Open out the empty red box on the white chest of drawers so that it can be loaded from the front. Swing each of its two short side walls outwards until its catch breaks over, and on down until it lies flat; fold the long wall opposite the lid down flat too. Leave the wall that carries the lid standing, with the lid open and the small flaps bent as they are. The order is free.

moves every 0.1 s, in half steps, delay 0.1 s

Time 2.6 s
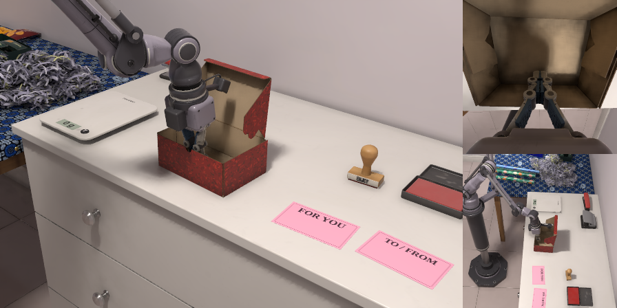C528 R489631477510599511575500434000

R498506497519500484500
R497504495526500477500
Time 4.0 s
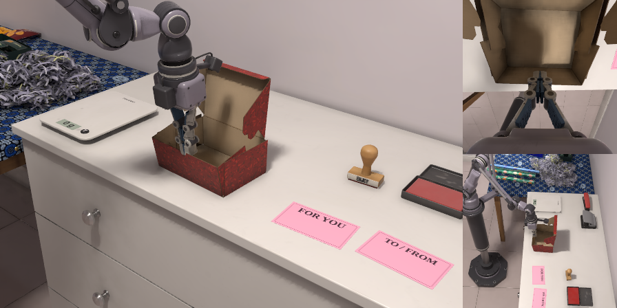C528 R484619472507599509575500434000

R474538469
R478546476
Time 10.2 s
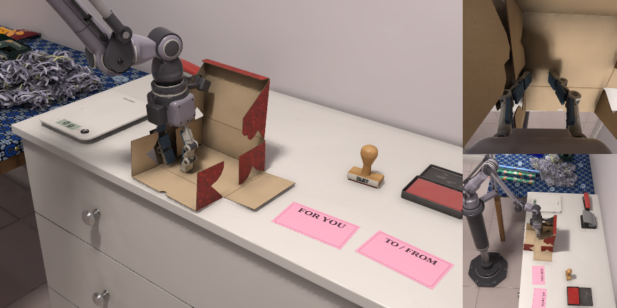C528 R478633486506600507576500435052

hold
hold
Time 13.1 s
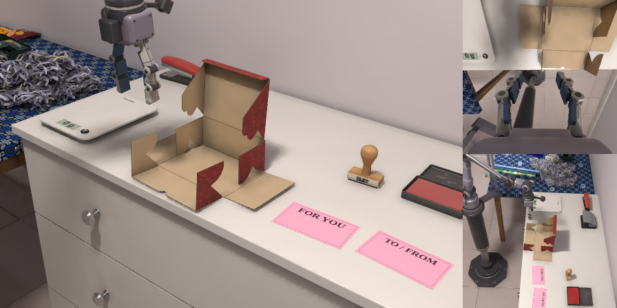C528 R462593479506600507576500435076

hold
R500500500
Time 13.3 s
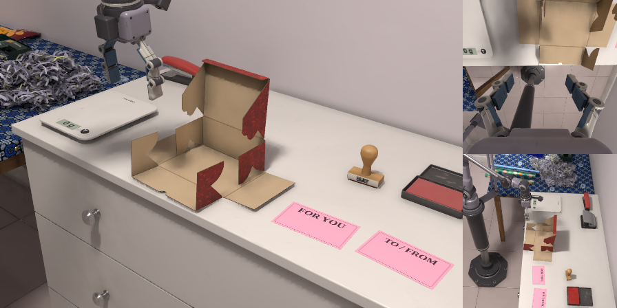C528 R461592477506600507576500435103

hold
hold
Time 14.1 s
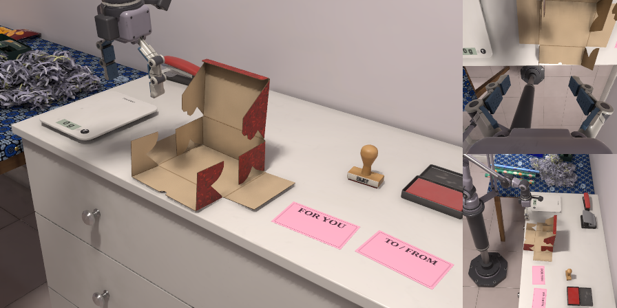C528 R461592477506600507576500435106

done
